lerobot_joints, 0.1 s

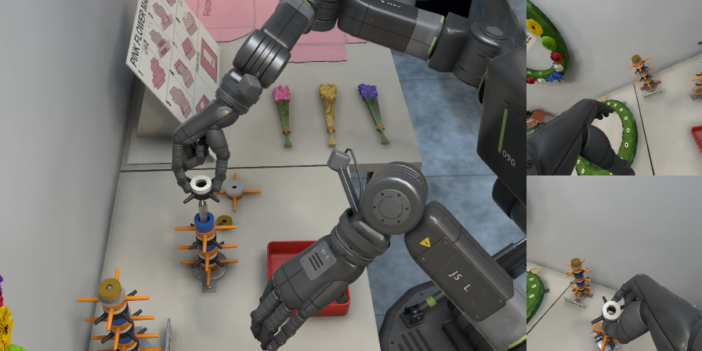R joints 114 41 -88 90 72 -65 85, 649 -138 224, 17 46 -87, 94 -35 0, 19, tips 15 21 124, 15 66 125, 6 45 63, -10 42 56, -22 42 51. L joints 102 31 -61 89 61 -99 49, 600 146 238, 0 0 -100, -100 0 0, 96, tips 15 12 123, 21 -106 124, 4 -106 125, -13 -107 122, -28 -104 102. Torso joints 185. Camera 811 560 973, -25 -65 -72, -93 37 -1
{"right_j1.pos": 114.3, "right_j2.pos": 40.7, "right_j3.pos": -88.4, "right_j4.pos": 90.4, "right_j5.pos": 72.3, "right_j6.pos": -65.1, "right_j7.pos": 85.2, "right_grip.pos": 20, "right_thumb_x.pos": 15.1, "right_thumb_y.pos": 21.3, "right_thumb_z.pos": 124.4, "right_index_x.pos": 15.4, "right_index_y.pos": 66.1, "right_index_z.pos": 125.4, "right_middle_x.pos": 6.4, "right_middle_y.pos": 45.3, "right_middle_z.pos": 62.5, "right_ring_x.pos": -10.3, "right_ring_y.pos": 41.9, "right_ring_z.pos": 55.9, "right_little_x.pos": -21.9, "right_little_y.pos": 41.5, "right_little_z.pos": 50.8, "left_j1.pos": 102.0, "left_j2.pos": 30.8, "left_j3.pos": -60.7, "left_j4.pos": 89.4, "left_j5.pos": 60.7, "left_j6.pos": -98.7, "left_j7.pos": 48.8, "left_grip.pos": 100, "left_thumb_x.pos": 15.1, "left_thumb_y.pos": 12.0, "left_thumb_z.pos": 123.1, "left_index_x.pos": 21.1, "left_index_y.pos": -105.6, "left_index_z.pos": 124.2, "left_middle_x.pos": 4.0, "left_middle_y.pos": -106.2, "left_middle_z.pos": 125.3, "left_ring_x.pos": -12.5, "left_ring_y.pos": -106.9, "left_ring_z.pos": 121.5, "left_little_x.pos": -28.1, "left_little_y.pos": -104.4, "left_little_z.pos": 102.2, "t1.pos": 184.6}

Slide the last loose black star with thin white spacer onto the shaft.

{"right_j1.pos": 114.1, "right_j2.pos": 40.8, "right_j3.pos": -88.3, "right_j4.pos": 90.3, "right_j5.pos": 72.4, "right_j6.pos": -64.7, "right_j7.pos": 85.1, "right_grip.pos": 4, "right_thumb_x.pos": 16.0, "right_thumb_y.pos": 33.1, "right_thumb_z.pos": 122.3, "right_index_x.pos": 16.4, "right_index_y.pos": 55.4, "right_index_z.pos": 123.1, "right_middle_x.pos": 6.4, "right_middle_y.pos": 44.6, "right_middle_z.pos": 63.0, "right_ring_x.pos": -10.6, "right_ring_y.pos": 42.1, "right_ring_z.pos": 55.8, "right_little_x.pos": -21.2, "right_little_y.pos": 40.7, "right_little_z.pos": 51.4, "left_j1.pos": 102.0, "left_j2.pos": 30.8, "left_j3.pos": -60.6, "left_j4.pos": 89.5, "left_j5.pos": 60.7, "left_j6.pos": -98.7, "left_j7.pos": 48.8, "left_grip.pos": 100, "left_thumb_x.pos": 15.1, "left_thumb_y.pos": 12.0, "left_thumb_z.pos": 123.1, "left_index_x.pos": 21.1, "left_index_y.pos": -105.6, "left_index_z.pos": 124.2, "left_middle_x.pos": 4.0, "left_middle_y.pos": -106.2, "left_middle_z.pos": 125.3, "left_ring_x.pos": -12.5, "left_ring_y.pos": -106.9, "left_ring_z.pos": 121.5, "left_little_x.pos": -28.1, "left_little_y.pos": -104.4, "left_little_z.pos": 102.2, "t1.pos": 184.7}
